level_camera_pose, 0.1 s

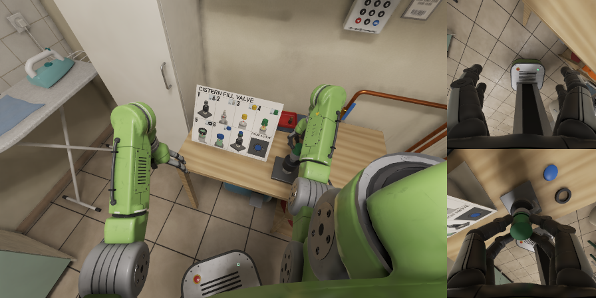R 311 632 442, 0 100 0, 71 0 -70, 24, tips 19 -20 146, 18 20 146, -18 21 146, -18 -21 146. L -207 576 302, 0 100 0, 96 0 29, 126, tips 18 74 147, 18 -74 147, -18 -74 147, -18 74 147. Base. Camera 842, 0 82 57, 100 0 0
R578658361500600500571500430024t500500500i500500500m500500500r500500500 L448644325500600500596500529126t500500500i500500500m500500500r500500500 B500500500

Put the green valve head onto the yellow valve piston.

R579653360500600500571500430059t500480500i500519500m500519500r500480500
